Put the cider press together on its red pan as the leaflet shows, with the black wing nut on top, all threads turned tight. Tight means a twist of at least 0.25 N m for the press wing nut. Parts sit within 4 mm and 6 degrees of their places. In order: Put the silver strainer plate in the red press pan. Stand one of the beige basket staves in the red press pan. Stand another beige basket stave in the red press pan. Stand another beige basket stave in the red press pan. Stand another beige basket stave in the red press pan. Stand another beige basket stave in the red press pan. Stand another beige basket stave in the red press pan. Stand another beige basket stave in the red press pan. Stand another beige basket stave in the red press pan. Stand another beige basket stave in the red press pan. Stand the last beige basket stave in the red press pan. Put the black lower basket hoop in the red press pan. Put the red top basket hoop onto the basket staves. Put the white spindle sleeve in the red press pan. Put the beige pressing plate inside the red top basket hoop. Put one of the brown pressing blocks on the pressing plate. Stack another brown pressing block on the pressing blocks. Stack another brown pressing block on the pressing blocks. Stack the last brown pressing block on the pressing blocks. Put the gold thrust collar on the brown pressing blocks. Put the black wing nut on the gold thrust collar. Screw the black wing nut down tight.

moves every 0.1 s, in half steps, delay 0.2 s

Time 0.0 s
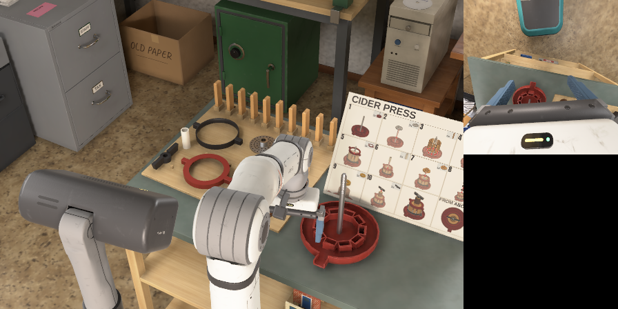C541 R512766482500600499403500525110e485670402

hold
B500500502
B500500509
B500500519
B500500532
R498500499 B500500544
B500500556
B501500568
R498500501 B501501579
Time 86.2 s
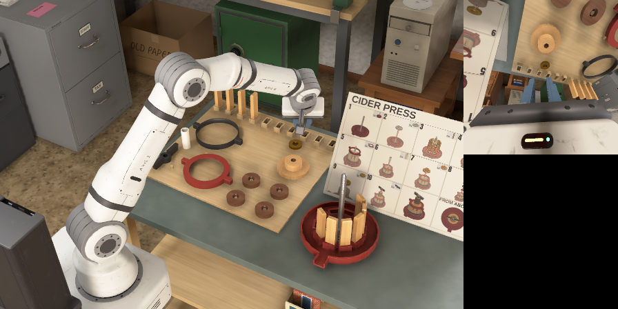C541 R527786614506589545401499515023e457695536

R446502599500524500500
R446502601502522501500
R446504601502522501500
R448506599500524500500
R446508601500524500500
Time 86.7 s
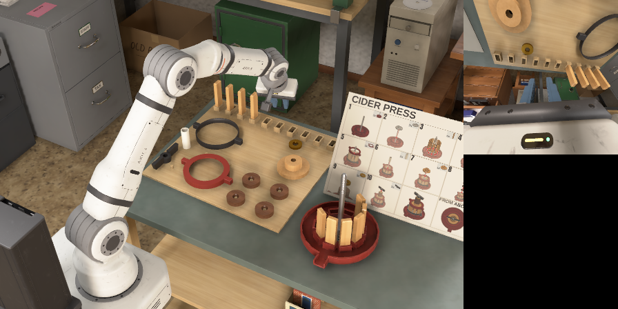C541 R515787637514589543405499532023e450698549

R446512601500522500500
R450518594502522501500
R457526581502520499500
R469528557502514499500
R483526530500506500500
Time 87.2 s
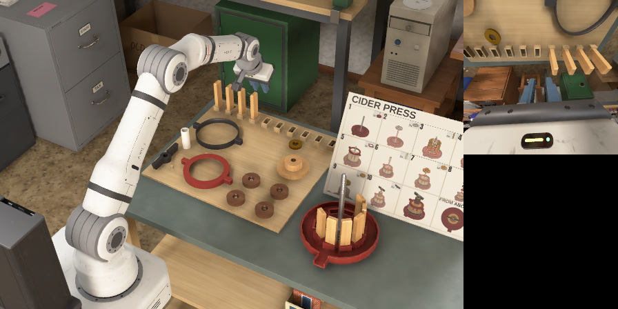C541 R501791663523589538415500552023e444708564

R495516511500502500500
hold
R498502499
hold
hold
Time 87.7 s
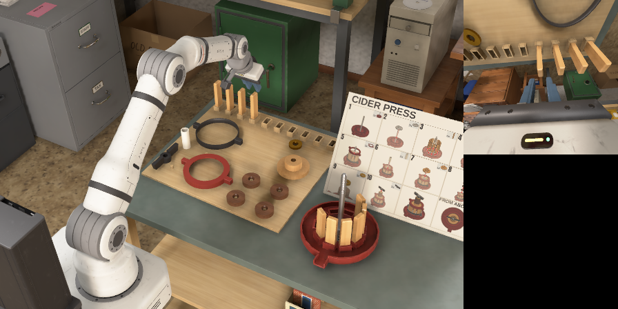C541 R499795667525589538416500555023e443711568

hold
R500508500
R500520500
R500532500
R500536500
R501530498
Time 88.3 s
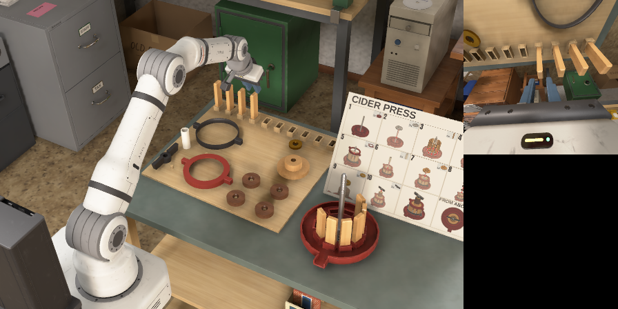C541 R499798667525589538416500554023e444713569

R500518500
R500506500
R498502499
hold
hold
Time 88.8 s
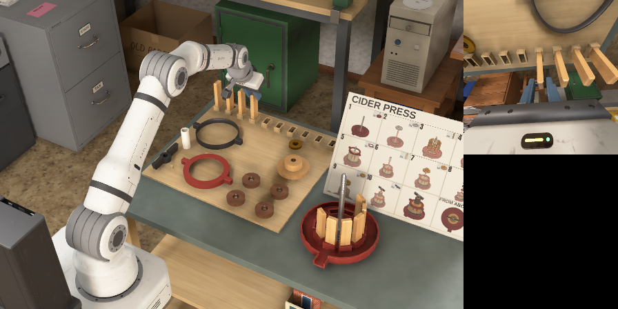C541 R499803667525589538416500554023e444714570

hold
R500500500500500500477
hold
hold
hold
hold
